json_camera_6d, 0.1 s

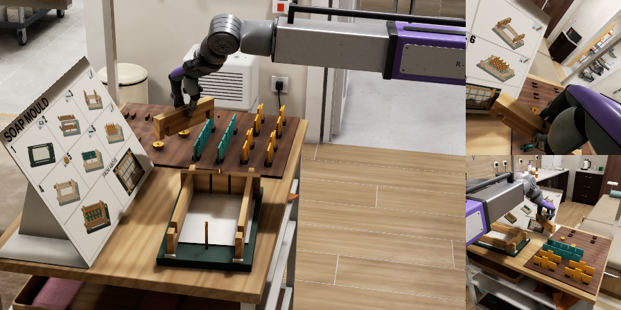R -108 -101 1733, -2 89 45, -69 -34 63, 16, tips 14 33 123, 22 63 123, 3 64 124, -9 31 78, -18 32 70. Base. Camera 851, 1 -89 -45
{"arm": {"position": [-0.108, -0.101, 1.733], "rotation": [-0.720, 0.303, -0.625, -0.694, -0.339, 0.635], "gripper": 0.016, "thumb": [0.014, 0.033, 0.123], "index": [0.022, 0.063, 0.123], "middle": [0.003, 0.064, 0.124], "ring": [-0.009, 0.031, 0.078], "little": [-0.018, 0.032, 0.070]}, "base": [0.000, 0.000, 0.000]}

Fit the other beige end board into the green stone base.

{"arm": {"position": [-0.097, -0.070, 1.673], "rotation": [-0.824, 0.250, -0.508, -0.566, -0.379, 0.732], "gripper": 0.001, "thumb": [0.015, 0.045, 0.119], "index": [0.022, 0.058, 0.122], "middle": [0.004, 0.061, 0.122], "ring": [-0.009, 0.031, 0.078], "little": [-0.018, 0.032, 0.070]}, "base": [0.000, 0.000, 0.000]}
